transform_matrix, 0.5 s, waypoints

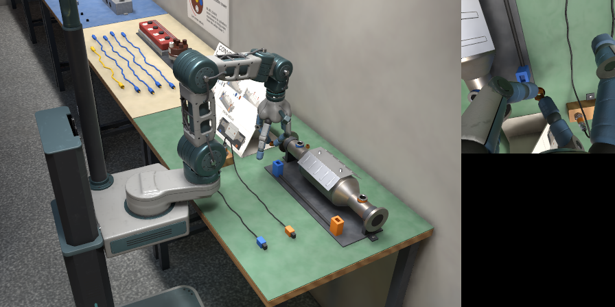R 488 22 168, -1 1 -100, -63 78 1, 8, tips 0 -13 157, 97 0 156, 0 14 157, -98 0 156. Base. Camera -210 -1246 1118, 33 75 -57, 92 -40 0
matrix: -0.778 -0.628 -0.005 0.488 -0.628 0.778 0.008 0.022 -0.001 0.009 -1.000 0.168; gripper: 0.008; thumb: 0.000 -0.013 0.157; index: 0.097 0.000 0.156; middle: 0.000 0.014 0.157; ring: -0.098 0.000 0.156
base: 0.000 0.000 0.000

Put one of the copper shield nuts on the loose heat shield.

matrix: -0.636 -0.771 0.001 0.588 -0.771 0.636 0.000 -0.122 -0.001 0.000 -1.000 0.176; gripper: 0.000; thumb: 0.000 -0.006 0.153; middle: 0.000 0.002 0.151; ring: -0.099 0.000 0.155
